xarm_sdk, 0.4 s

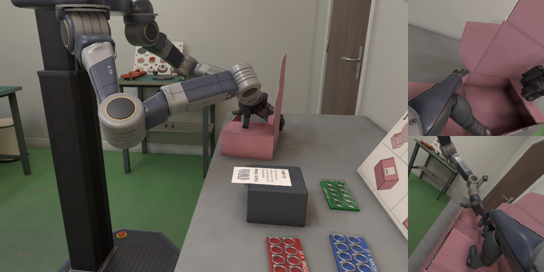R 495 -45 893, 5 38 -92, 14 91 38, 30, tips 16 16 107, 16 78 107, 6 44 74, -10 40 66, -22 39 60. L 525 79 853, -14 -86 -49, -99 8 14, 96, tips 24 37 106, 21 -130 107, 4 -130 108, -13 -131 105, -31 -124 85. Base. Camera 509 -1001 1158, -15 94 -32, 99 16 -1
right.set_servo_cartesian([495.1, -45.5, 893.4, 157.6, -0.1, 171.6])
right.set_gripper_position(269)
right.move_thumb(15.5, 15.5, 106.9)
right.move_index(15.9, 78.3, 107.4)
right.move_middle(6.2, 43.5, 74.4)
right.move_ring(-9.6, 40.0, 65.7)
right.move_little(-21.5, 39.0, 59.7)
left.set_servo_cartesian([524.5, 79.0, 852.6, 163.8, -59.2, -80.6])
left.set_gripper_position(850)
left.move_thumb(23.8, 37.4, 105.6)
left.move_index(21.2, -129.6, 107.1)
left.move_middle(4.1, -130.1, 108.3)
left.move_ring(-12.7, -130.6, 104.6)
left.move_little(-30.8, -124.2, 84.5)
base.move(0.0, 0.0, 0.0)

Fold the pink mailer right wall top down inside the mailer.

right.set_servo_cartesian([494.5, -60.2, 903.2, 158.7, -0.2, 171.6])
right.set_gripper_position(265)
right.move_thumb(15.9, 14.3, 105.4)
right.move_index(16.5, 77.7, 108.0)
right.move_middle(6.2, 43.5, 74.5)
right.move_little(-21.4, 39.0, 59.8)
left.set_servo_cartesian([522.4, 75.5, 839.7, 168.6, -59.4, -84.9])
left.move_thumb(1.9, 28.2, 110.9)
left.move_index(21.2, -126.5, 109.8)
left.move_middle(4.6, -129.4, 108.9)
left.move_ring(-12.7, -131.4, 104.5)
left.move_little(-31.2, -125.9, 82.8)
base.move(0.0, 0.1, 0.0)
